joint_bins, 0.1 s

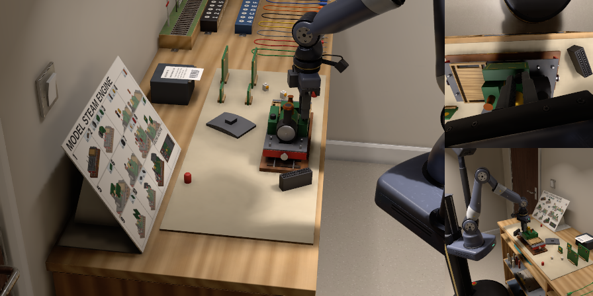R joints -32 26 99 0 56 148, 392 209 977, 0 0 -100, -90 44 0, 14. Torso joints 517. Base. Camera -872 1251 1904, 71 -45 -54, -53 -85 0

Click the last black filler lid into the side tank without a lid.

128 128 129 128 127 128 17 128 128 128 128
